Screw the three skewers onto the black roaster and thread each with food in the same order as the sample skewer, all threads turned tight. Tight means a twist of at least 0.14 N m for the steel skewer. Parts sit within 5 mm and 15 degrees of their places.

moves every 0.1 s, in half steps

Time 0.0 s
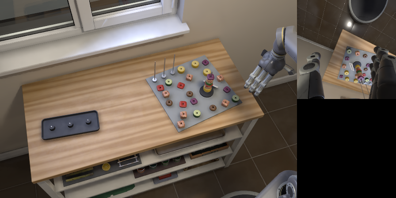C557 R638792467500600500423500436152t500408676i530590678m500590678r470590678e648699371

hold
Ri500503499r500503499
Ri500513494r500513494
Ri500520490r500520490
Ri500527483r500527483
Ri500521485r500521485
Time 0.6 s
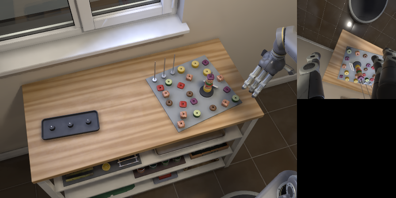C557 R638792467500600500423500436152t500407676i530615665m500590678r470615665e648699371

Ri500513490r500513490
Ri500507494r500507494
hold
hold
R500494500
R500482500e500482500
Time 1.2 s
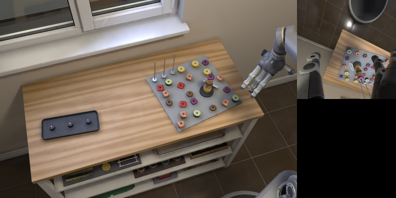C557 R638792467500600500423500436152t500407676i530625657m500590678r470625657e648699371

R500466500e500464500
R500454500e500456500
R500448500e501458498
R500452500e501460498
R500460500e500460500
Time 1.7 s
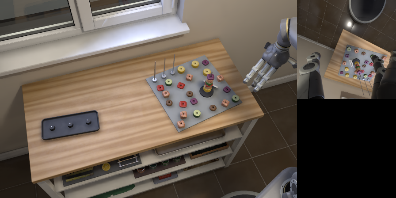C557 R638780467500600500423500436152t500407676i530625657m500590678r470625657e648688371

R500464500e500460500
R500466500e500460500
R501476498e499464502
hold
hold
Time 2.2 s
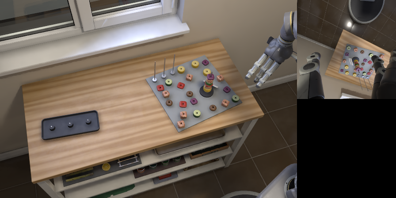C557 R638772467500600500423500436152t500407676i530625657m500590678r470625657e648679371

hold
hold
R500498500
B500500501
B500500508
